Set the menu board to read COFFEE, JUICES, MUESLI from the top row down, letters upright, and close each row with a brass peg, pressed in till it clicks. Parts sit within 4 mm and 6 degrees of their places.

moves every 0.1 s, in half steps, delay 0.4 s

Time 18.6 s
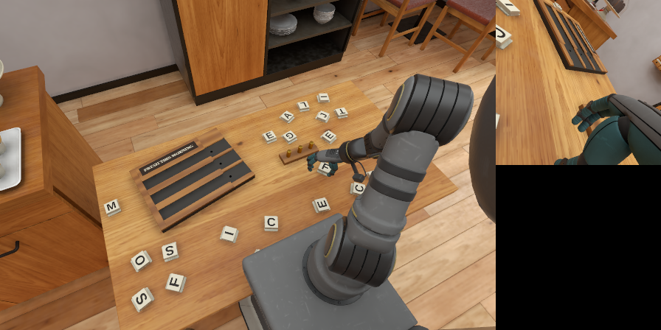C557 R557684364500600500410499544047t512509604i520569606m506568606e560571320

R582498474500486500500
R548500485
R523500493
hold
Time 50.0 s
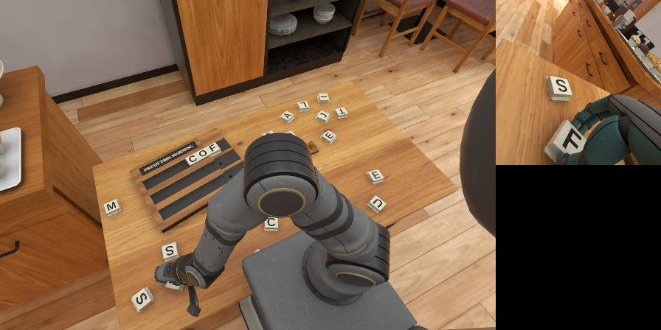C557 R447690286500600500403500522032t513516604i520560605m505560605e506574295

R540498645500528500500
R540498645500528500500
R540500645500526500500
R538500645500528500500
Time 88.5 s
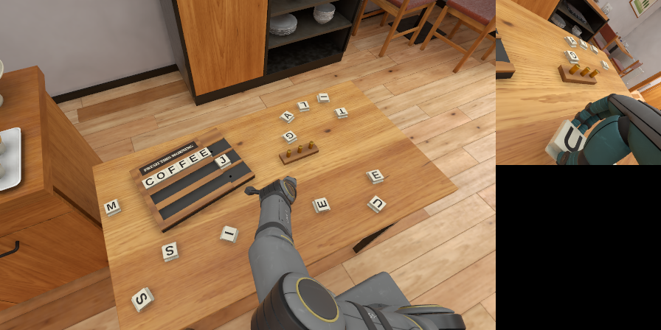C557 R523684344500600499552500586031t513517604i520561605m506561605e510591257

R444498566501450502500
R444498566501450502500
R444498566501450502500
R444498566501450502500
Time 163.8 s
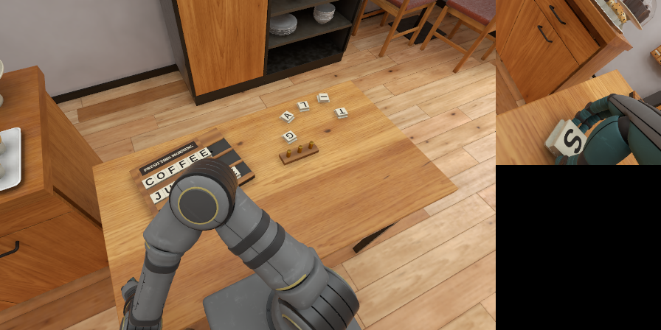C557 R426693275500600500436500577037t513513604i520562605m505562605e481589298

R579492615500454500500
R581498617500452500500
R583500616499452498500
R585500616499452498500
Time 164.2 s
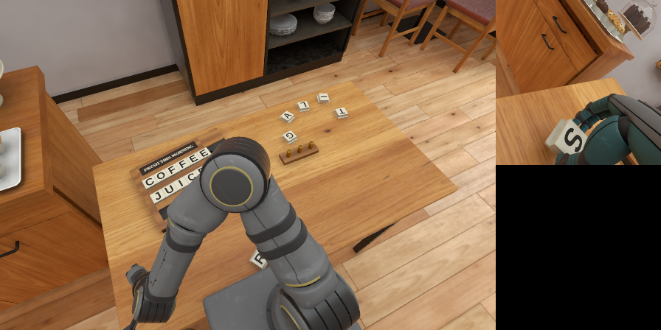C557 R432685285499600500426500568035t513515604i520562605m505563605e494579301

R585500616499452498500
R585500616500452500500
R585500616500452500500
R585500616500452500500
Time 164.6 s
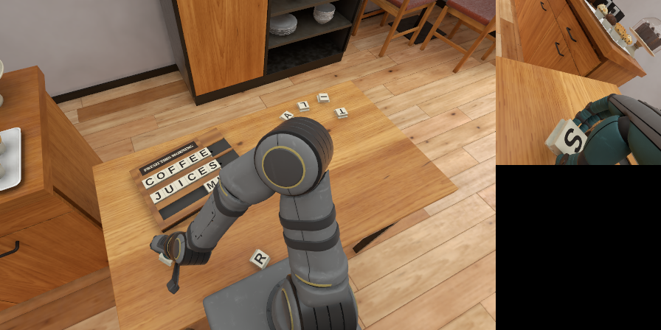C557 R444684303499600500411499546035t513515604i520562605m505562605e513573303

R585500616500452500500e583546522
R583500616500454500500e564550524
R583500616500454500500
R583500614500452500500
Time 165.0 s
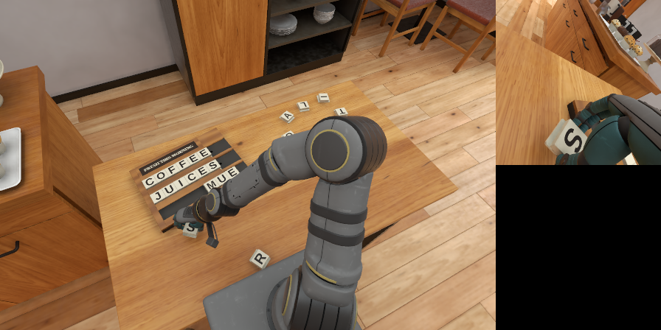C557 R457684322500600500402500521035t513515604i520562605m505562605e532577308

R585500614500452500500
R585500614500452500500
R583500614500452500500
R583500614501452497500
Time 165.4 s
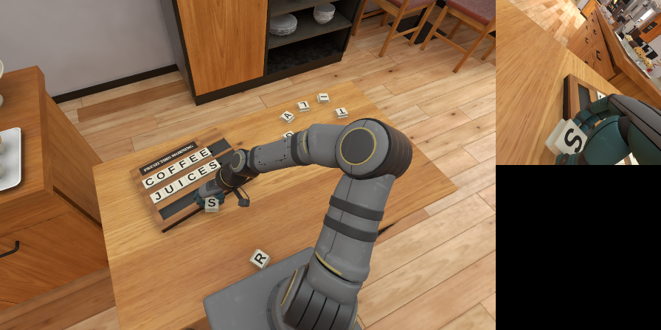C557 R471684340500600500400500494035t513515604i520562605m505562605e544585312

R579500609501454497500
R567504592501462497500
R549506568499472498500
R527506540500482500500
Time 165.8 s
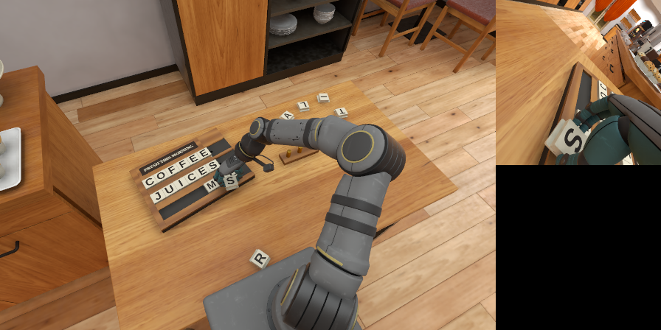C557 R484684359499600500405499467035t513515604i520562605m505562605e548596318

hold
R504500505
hold
hold
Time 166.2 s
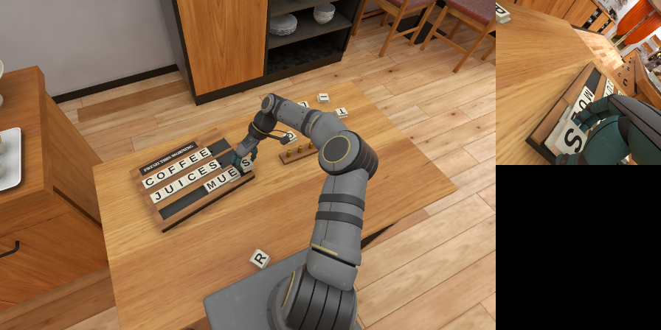C557 R496685375500600500415500447035t513515604i520562605m505562605e543608324

hold
hold
hold
R497500499
Rt502517497i500492499
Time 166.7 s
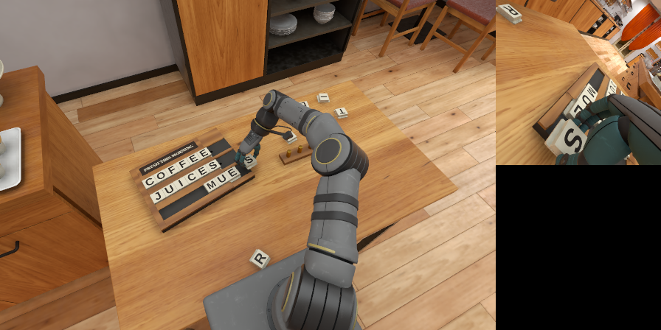C557 R497685377500600500418500443035t513515604i520562605m505562605e541611326

hold
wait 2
R500510500
R500520500
R500526500
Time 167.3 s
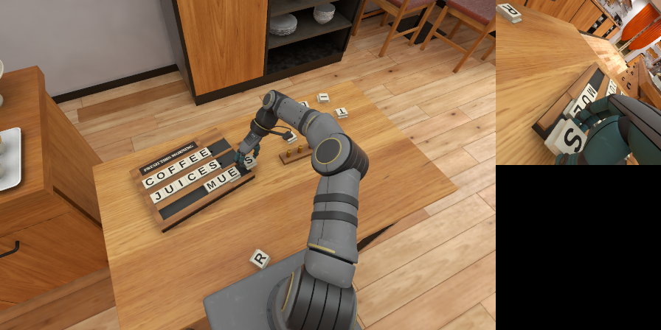C557 R497685377500600500418500443035t513515604i520562605m505562605e541611325

R500524500
R497516499
R494510496
R481504487
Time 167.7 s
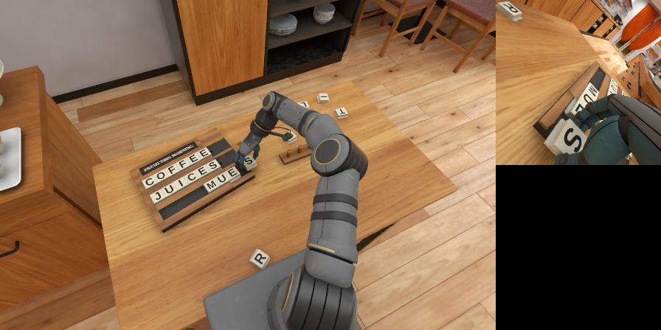C557 R497687377500600500418500443035t513515604i520562605m505562605e541611326

R470502478
R457500472
R454500468
R452498467
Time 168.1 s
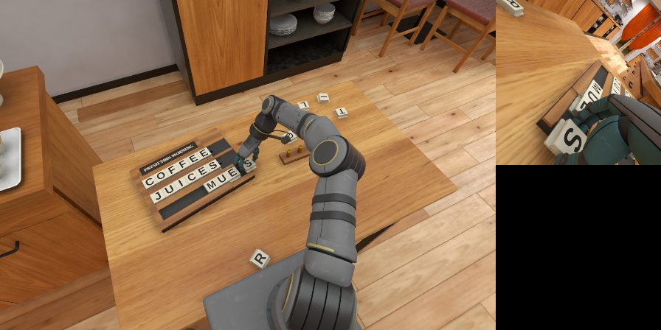C557 R496690376500600500418500443035t513515604i520562605m505562605e541613326

R454500467t500513498i499494499m500494499
R460498473t500504500i500498500m500498500
R471500480500500500500t500499500i500501500m500501500
Rt500499500i500501500
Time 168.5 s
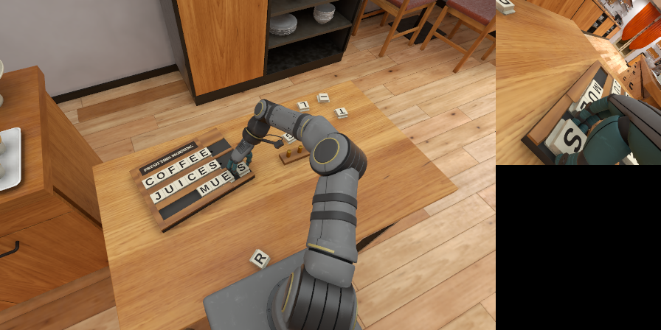C557 R490690372500600500418500443035t513514604i520562605m505562605e540611326

R492500496t500499500i500502500m500502500
Rt500498500i500503500m500503500
Rt500496500i500506500m500507500
Rm500507500
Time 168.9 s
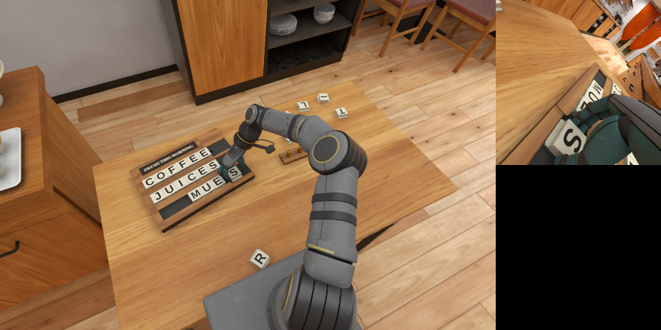C557 R484690368500600500418500443038t513512605i520563606m505563606e539608325

Rt500498500m500506500
Rt499500500
Rt500501500
hold
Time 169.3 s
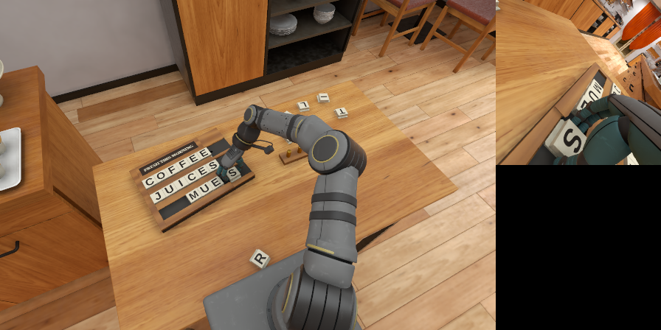C557 R483690368500600500418500443045t513510605i520567606m506567606e539608325

hold
R499486498t500499500i500501500m500502499
R501474502502502499500
R511468522504508501500m500501500
R525470546508516504500m500499500
R542480579513528508500
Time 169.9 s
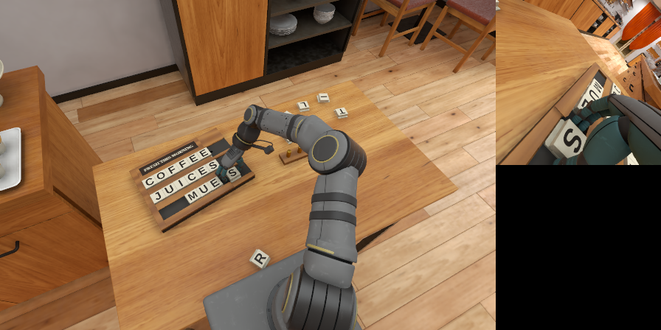C557 R483690368500600500418500443048t513509605i520569605m506570605e539608325

R556490602518538509500m500499500
R563496618522544510500
R564500620522544510500
R554502602519538507500
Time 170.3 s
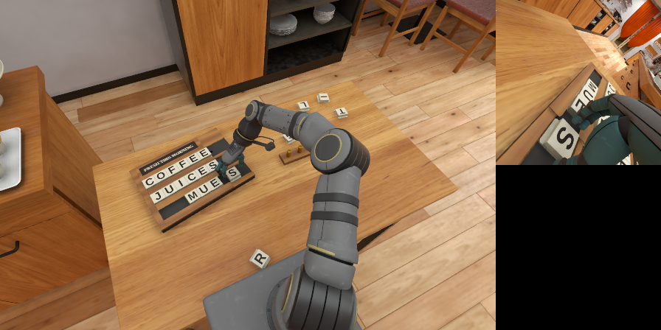C557 R485686370499600502416501446050t513509605i520570605m506572605e540606325

R541504577516528505500
R523504545
R512502524506508500500
hold
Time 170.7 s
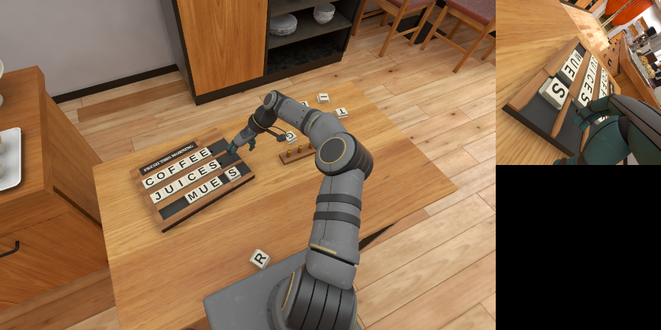C557 R494685388496599513406500466050t513508605i520570605m506571605e543610325

hold
hold
hold
B501498500
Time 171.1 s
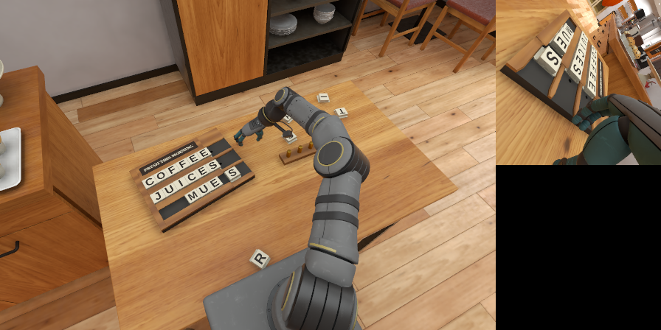C557 R499686398495598520403500478050t513508605i520570605m506571605e543614326

B503490500
B507478500
B511466500
B514456500
B517448500
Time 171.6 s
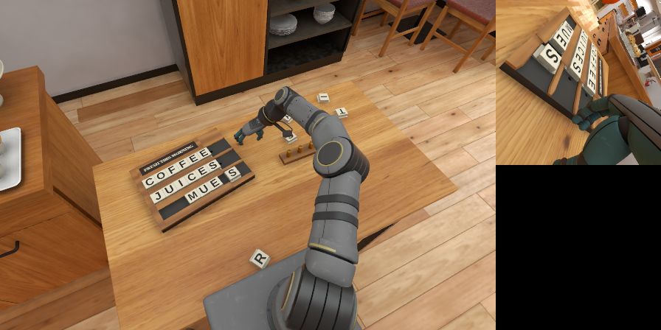C557 R499686399496598520402501478050t513508605i520570605m506571605e543614326

B519441500
B520437500
B521435500
B521435500
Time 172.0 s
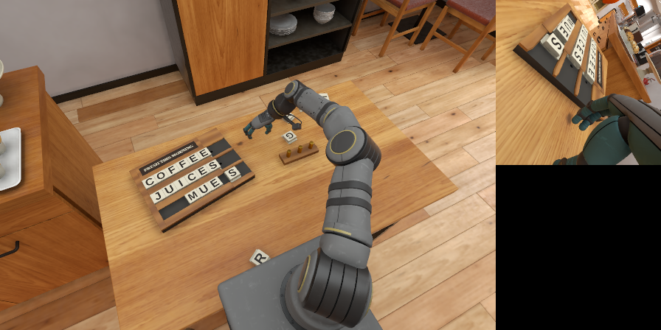C557 R509686407496598520402501478050t513508605i520570605m506571605e553614335

B520437500
B518441500
R499498498 B517448500
B514458500
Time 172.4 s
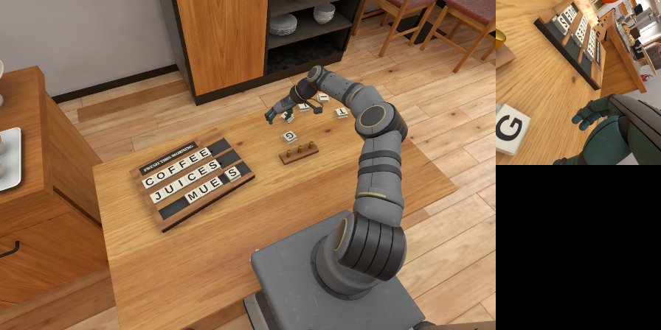C557 R529686425496598520402500478050t513508605i520570605m506571605e573614352

B510468500
B506479500
hold
hold
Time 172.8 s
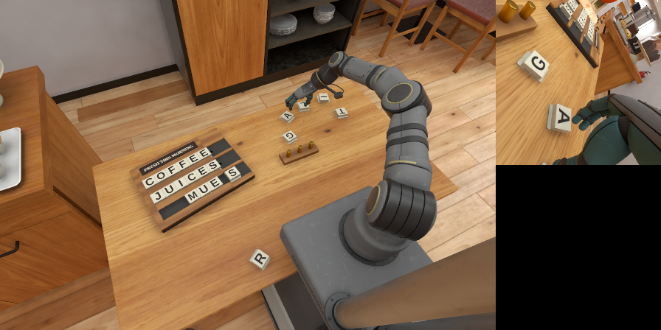C557 R548686442496598520402500478050t513508605i520570605m506571605e592614369

hold
hold
hold
hold
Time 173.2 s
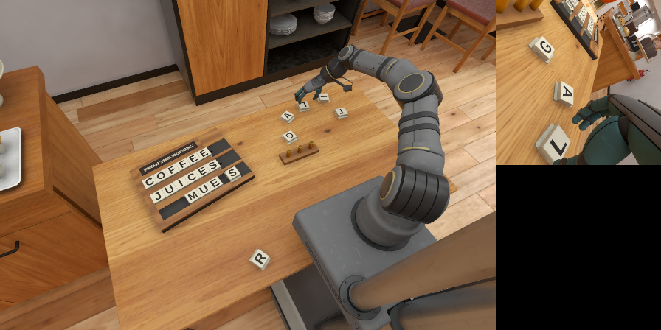C557 R556686449496598520402500478050t513508605i520570605m506571605e599614376

hold
R496518506
R492536513500502500500
R492548513
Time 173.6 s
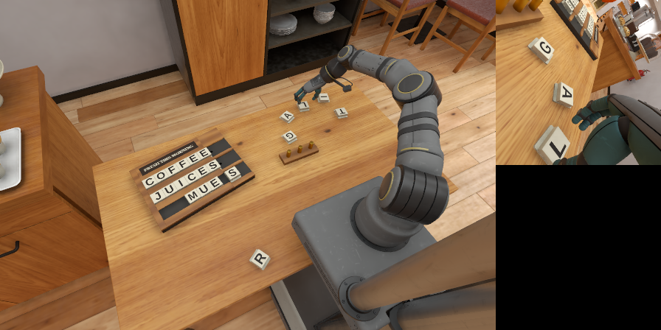C557 R555686448496598520402500478050t513508605i520570605m506571605e599614376

R494546508t500502500i500497500m500497500
R499534503t500504500i500495500m500495500
R500524500
Rt500505500i500495500m500495500
R500506500t500504500i500494500m500495500
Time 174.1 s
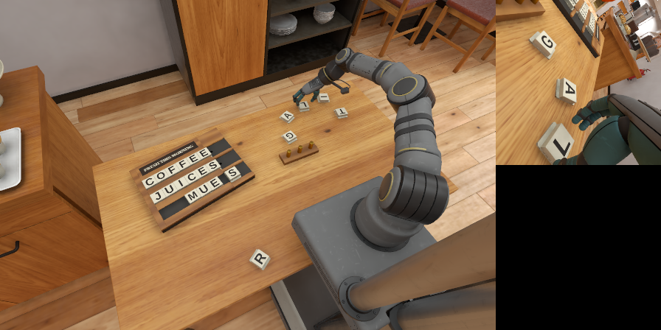C557 R554690450496598520402500479050t513508605i520570605m506571605e597618377

Rt500504500m500495500
R500498500t500499500i500499500m500495500
R500488500t500503500i499498500m500499500
R499474498501502502500t501510498i499495499m500497499
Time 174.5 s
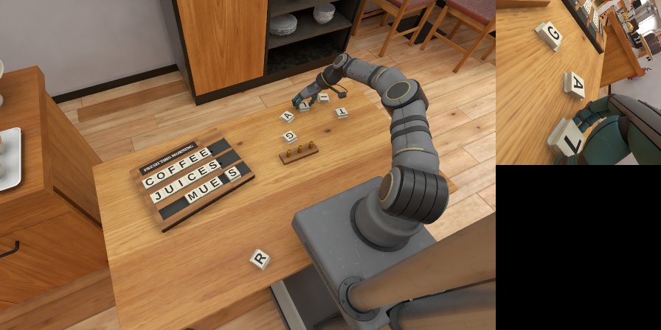C557 R554695450496598520402500479041t513512605i520565606m506566605e596621377

R493454492501508502500t501518497i499492498m500495498
R486440483500518500500t501518496i499492498m500494498
R476448472500532500500t501518497i499490498m499492498
R469462462500542500500
